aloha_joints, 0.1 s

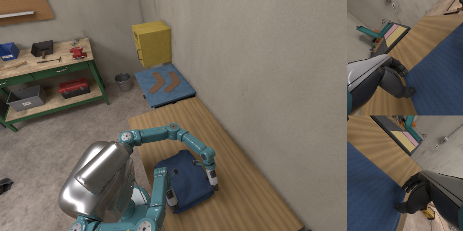R joints 122 -3 -104 102 90 -105 155, 445 -1 883, -1 1 -100, 58 -81 -2, 44, tips 15 17 124, 21 76 125, 4 76 125. L joints 95 34 -73 74 90 -65 -18, 651 149 880, -1 2 -100, -58 82 2, 44, tips 15 -18 124, 21 -76 126, 4 -76 125. Torso joints 178. Base. Camera 521 -241 1924, -15 65 -75, 98 20 -2
[1.661, 0.598, -1.279, 1.296, 1.572, -1.128, -0.317, 0.46, 0.015, -0.018, 0.124, 0.021, -0.076, 0.126, 0.004, -0.076, 0.125, 2.125, -0.060, -1.814, 1.774, 1.567, -1.841, 2.710, 0.46, 0.015, 0.017, 0.124, 0.021, 0.076, 0.125, 0.004, 0.076, 0.125, 0.178, 0.000, 0.000, 0.000]

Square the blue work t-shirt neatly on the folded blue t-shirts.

[1.640, 0.606, -1.285, 1.312, 1.558, -1.099, -0.317, 0.45, 0.015, -0.017, 0.124, 0.021, -0.076, 0.126, 0.004, -0.076, 0.125, 2.059, -0.062, -1.798, 1.772, 1.509, -1.881, 2.725, 0.46, 0.015, 0.017, 0.124, 0.021, 0.076, 0.125, 0.004, 0.076, 0.125, 0.178, 0.000, 0.000, 0.000]
